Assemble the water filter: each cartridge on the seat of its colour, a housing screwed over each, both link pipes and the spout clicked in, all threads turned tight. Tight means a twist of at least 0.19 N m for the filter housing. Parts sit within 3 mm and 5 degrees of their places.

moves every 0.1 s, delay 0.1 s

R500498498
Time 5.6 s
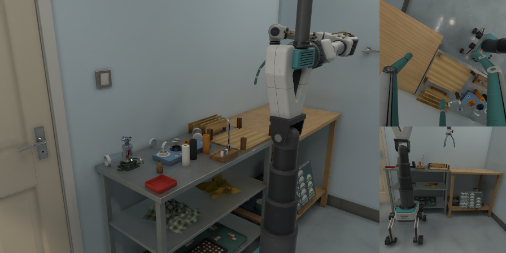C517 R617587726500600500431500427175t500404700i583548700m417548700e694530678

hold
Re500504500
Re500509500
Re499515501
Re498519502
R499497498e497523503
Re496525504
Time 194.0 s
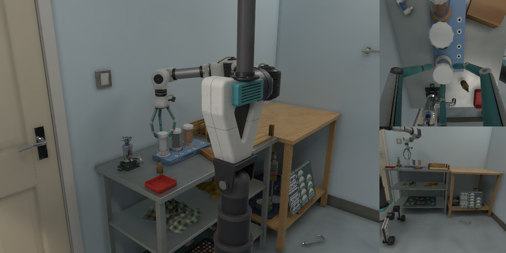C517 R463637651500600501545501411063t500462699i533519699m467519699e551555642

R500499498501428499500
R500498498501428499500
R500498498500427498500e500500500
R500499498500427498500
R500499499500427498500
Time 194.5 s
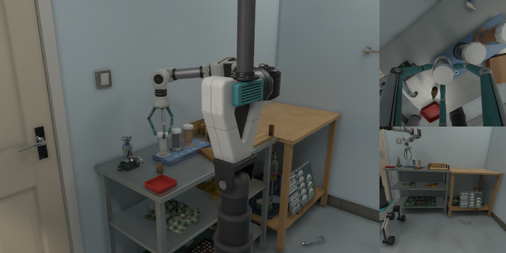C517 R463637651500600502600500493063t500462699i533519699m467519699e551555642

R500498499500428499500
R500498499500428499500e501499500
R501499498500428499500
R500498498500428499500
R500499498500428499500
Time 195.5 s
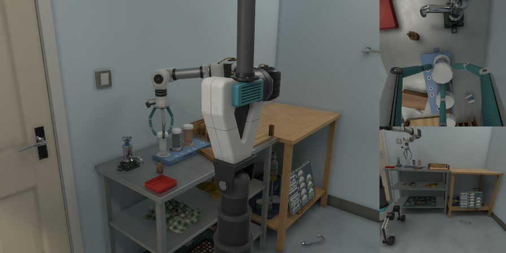C517 R463637651500600502459498591063t500462699i533519699m467519699e551555642

R500499498500432499500
R501499499500451499500
R500499498500473499500
R500499498
hold
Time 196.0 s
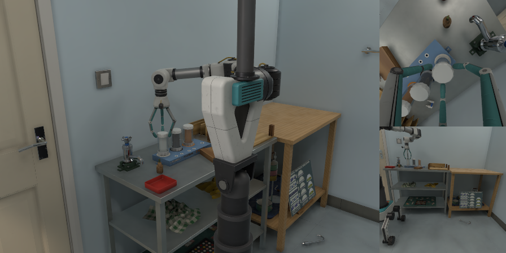C517 R463637651500600502408499540063t500462699i533519699m467519699e551555642

hold
hold
R500498499500502500500t500504500i496498500m504498500
R500498499500503500500
R500498499500505500500i496498500m504498500
R500499498500508500500t500502500i496498499m503498499
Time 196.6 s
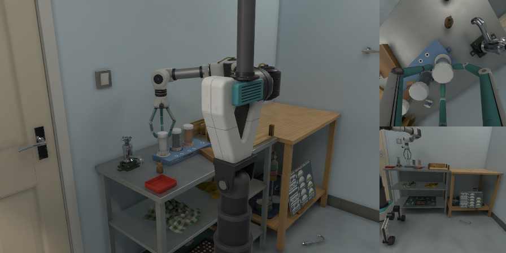C517 R463637651500600502409499541057t500465699i530518699m470518699e551555642

R500499498500526501500t500508499i489494498m509494498
R500499498500547501500t500513497i483491495m515491496
R500499499500563501500t500513497i483491496m515491496
R500499499500569501500
R500499499501571501500e500499500
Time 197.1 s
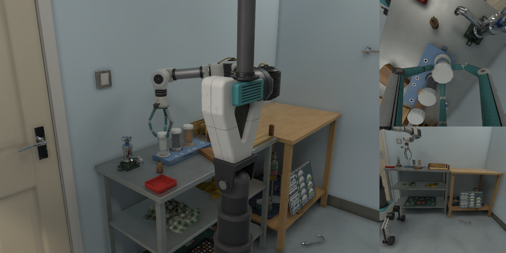C517 R463637651500600501442499581052t500467699i529516699m473516698e551555642

R500499499501572502500
R499499499501572502500
R499498499500572502500
R499499499500572502500
R499499499500572501500
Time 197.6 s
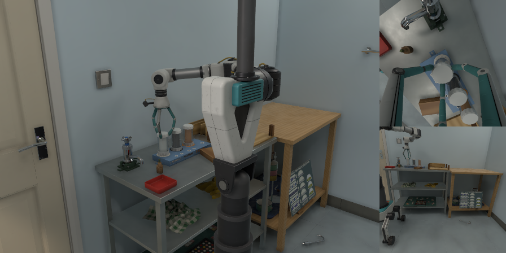C517 R463637651500600502539498592052t500467699i528517699m472515698e551555642

R499499499500572501500i486490496e499498500
R499499499501572501500
R500498500501572502500
R500498500501572502500
R500499500501572502500
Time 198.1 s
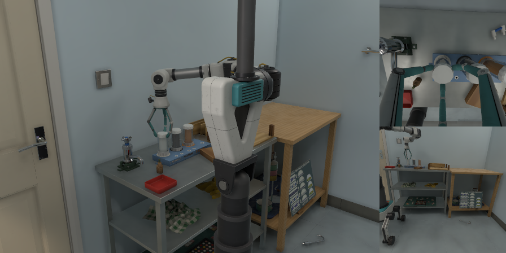C517 R463638650500600501599500514052t500467698i528517699m472516698e551555642

R500499500501572501500
R500499500501572501500i486489496m516493497
R500499500501573501500
R500499500501573502500e501498500
R500499500501572502500
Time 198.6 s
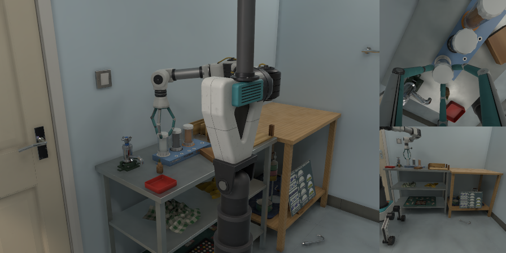C517 R463638650500600501563501423052t500467698i529516699m473517698e551555642

R501498500501572502500t500510498i485490496m513491497
R501499500500572501500
R501499500500572501500i485491496m512491497
R501499500500572501500m512492497
R501499500501572501500
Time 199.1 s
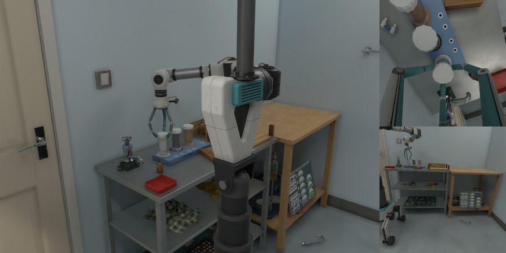C517 R463638650500600501467501406052t500467698i529517699m473516699e551555642

R501499499501572501500e499497500
R501499499500572501500
R500499499500569501500
R501499499500550501500
hold
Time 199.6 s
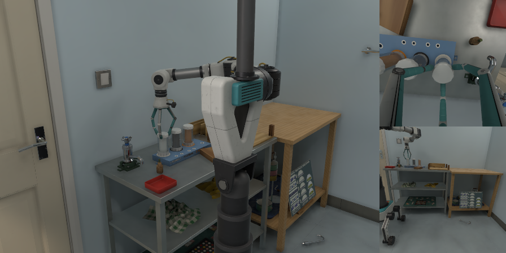C517 R463638651500600501403500478052t500467698i529516699m473516699e551554642

hold
R500498499
hold
hold
R500498499500499499500t500505499i492495498m506496498
R500498499500494499500t500501500i499500500m500501500
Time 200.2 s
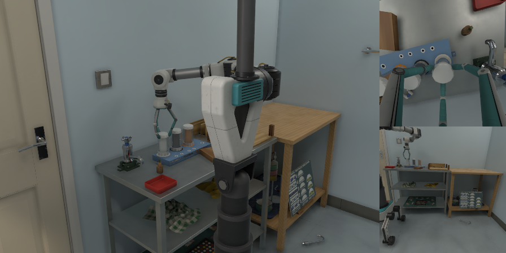C517 R463638651499600502400500492052t500467698i529516699m473516699e551554642

R500499499501476499500t500499500i501500500m499501500
R500499498501455499500t500498500i501500500m499501500
R500499498500440499500t500498500i502500500m498501500
R500499498500434499500t500497500i502500500m498501500
R500498498500432499500t500499500m498501500
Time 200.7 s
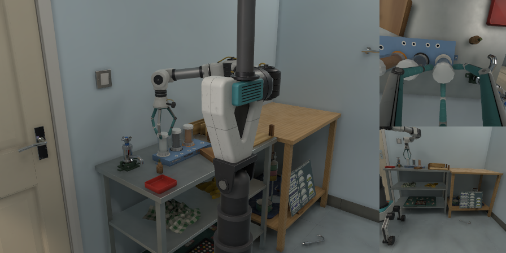C517 R463638651500600502416501446058t500465699i532518699m471518699e551555642

R500498499500431499500m499501500
R500498498500431499500t500499500i501501500m498501500
R500499498500431499500t500498501m497501501e501499500
R500499498501431499500
R500499499501431499500
